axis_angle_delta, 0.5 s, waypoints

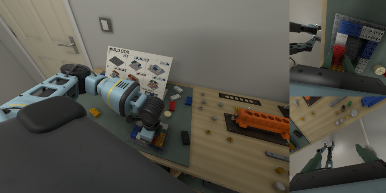R 366 -330 331, 0 0 -100, 0 -100 0, 110. L 340 156 54, 0 1 -100, 98 18 0, 30. Base. Head 33 45. Camera 126 44 565, 59 38 -71, 54 -84 0

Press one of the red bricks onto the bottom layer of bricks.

right position: 0.2 0.0 0.1; rotation: -0.66 0.70 -0.27 0.2
left position: 0.0 0.0 0.0; rotation: 0.63 0.30 0.72 0.4; gripper: 4.1
base: 0.0 0.0 0.0
